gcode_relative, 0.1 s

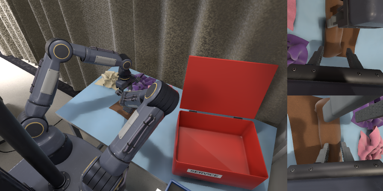R 512 -13 38, 52 22 -83, 85 -9 51, 31. L 521 50 89, -7 -4 -100, -99 10 7, 58. Base. Camera -66 -451 868, 59 38 -72, 54 -84 0

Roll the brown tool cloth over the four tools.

T1 G91 G1 X-0.2 Y0.3 Z-0.4 A0.0 B0.0 C0.0 S31.6
